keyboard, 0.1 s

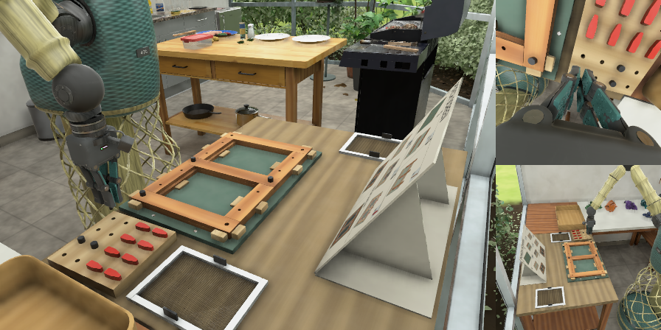R -319 409 648, -1 100 -1, -48 -1 -88, 7. Base. Camera 493, -3 48 88, 100 5 0

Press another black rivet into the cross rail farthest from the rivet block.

> d14 w23 x7
